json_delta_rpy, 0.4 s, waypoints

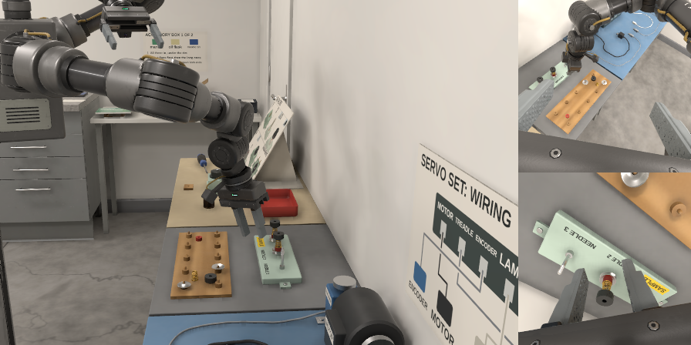R 522 -404 896, 27 -3 -96, -52 84 -18, 40. L 321 -107 1310, 16 -80 -58, -98 -20 0, 110. Camera 112 -1526 1389, 34 90 -28, 94 -35 1

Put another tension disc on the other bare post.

{"right": {"position": {"x": -54.0, "y": -15.7, "z": -7.3}, "rotation": {"roll": -18.9, "pitch": -1.8, "yaw": 42.4}}, "left": {"position": {"x": 0.0, "y": 0.5, "z": 0.4}, "rotation": {"roll": 0.0, "pitch": -0.1, "yaw": 0.0}}}
